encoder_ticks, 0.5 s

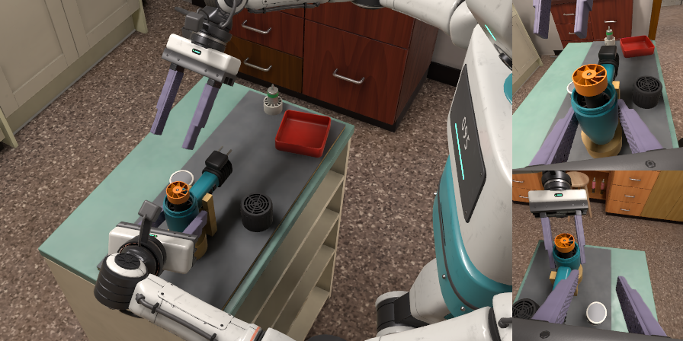R joints 71 51 -63 88 -78 62 -35, 589 -162 978, 31 64 -70, 90 -44 0, 60. L joints 51 4 -27 54 80 -85 105, 562 -54 885, -10 -84 -53, -99 12 -1, 59. Torso joints 344. Base. Camera 333 553 1721, 10 -65 -75, -99 -12 -3
2854,2630,1326,3052,1158,2754,1653,60,2631,2095,1737,2661,2958,1083,3242,59,344,0,0,2048

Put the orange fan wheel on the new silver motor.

2890,2597,1277,3236,981,2702,1976,60,2632,2095,1738,2659,2959,1081,3242,49,344,0,0,2048
